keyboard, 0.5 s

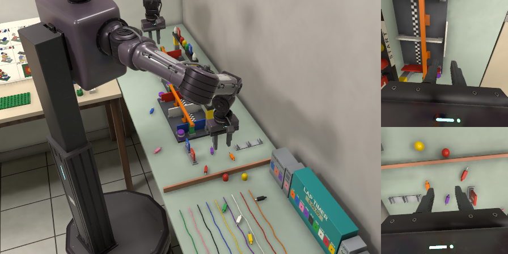R 90 1061 1159, -1 100 0, -95 -1 -33, 43. L -206 991 1850, 0 100 0, -95 0 -32, 25. Base. Camera 1963, -2 64 77, 100 3 0

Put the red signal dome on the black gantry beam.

R> d12 f54 s60
